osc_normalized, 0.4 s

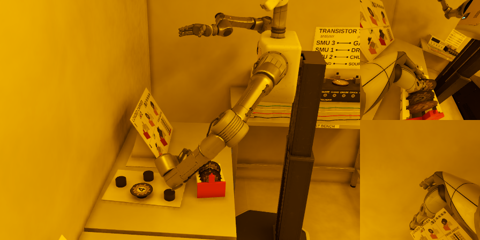R 502 -244 1420, 37 93 -8, 93 -37 4, 104, tips 9 -10 133, 25 112 135, 7 113 135, -11 113 131. L 330 356 977, -80 -31 -50, -35 94 -2, 0, tips 17 -40 134, 25 -53 135, 6 -53 135, -11 -46 62. Base. Camera 155 1704 1859, 19 -88 -44, -98 -20 -1

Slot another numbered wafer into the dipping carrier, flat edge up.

[0.000, 0.000, 0.000, 0.000, 0.000, 0.000, -1.00, 0.000, 0.000, 0.000, 0.000, 0.000, 0.000, 0.000, 0.000, 0.000, 0.000, 0.000, 0.000, -0.005, 0.002, -0.126, 0.000, 0.000, 0.000, 1.00, 0.000, 0.000, 0.000, 0.000, 0.000, 0.000, 0.000, 0.000, 0.000, 0.000, 0.000, 0.000, 0.000, 0.000, 0.000]
